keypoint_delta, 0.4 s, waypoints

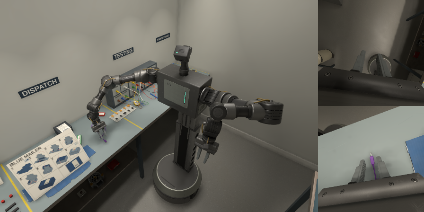R -481 1164 1078, 34 88 -32, -69 0 -73, 30. L 225 818 593, -17 96 -23, -79 0 61, 30. Base. Camera 1231, 0 61 79, 100 0 0

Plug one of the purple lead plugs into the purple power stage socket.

R504551497500500500500500500 L499500500 B500500500
